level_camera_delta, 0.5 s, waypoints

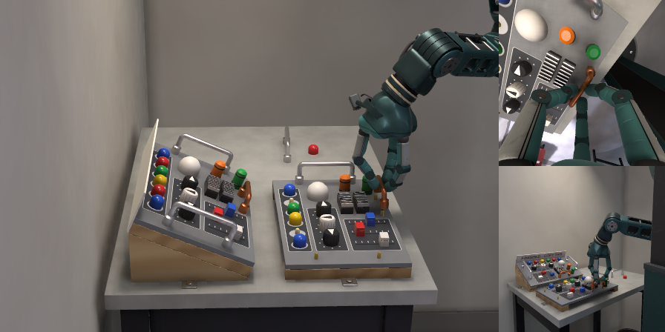R 240 605 1335, 0 100 0, 100 0 4, 13, tips 0 -15 153, 13 7 153, -13 7 153. Base. Camera 1546, 0 40 92, 100 -1 0

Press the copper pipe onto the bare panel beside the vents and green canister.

R500509500500499508487t500504498i497498499m503498499 B500500500
